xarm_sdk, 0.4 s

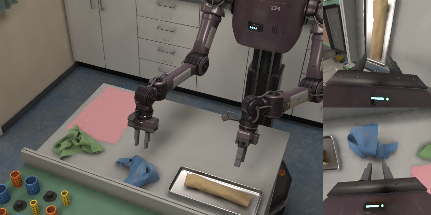R 655 -317 929, 27 0 -96, -1 -100 0, 30. L 633 72 973, 47 -1 -88, -88 0 -47, 60. Base. Camera 1717 272 2069, -71 -33 -62, -42 91 -1
right.set_servo_cartesian([654.7, -316.7, 928.5, -179.8, -15.5, -0.4])
right.set_gripper_position(230)
left.set_servo_cartesian([632.9, 72.0, 973.1, -151.7, -0.2, -90.3])
left.set_gripper_position(464)
base.move(0.0, 0.0, 0.0)

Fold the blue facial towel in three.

right.set_servo_cartesian([665.9, -352.5, 888.2, -179.8, -10.4, 0.0])
right.set_gripper_position(292)
left.set_servo_cartesian([633.7, 70.8, 972.7, -151.7, -0.2, -90.3])
base.move(0.1, -0.1, 0.0)
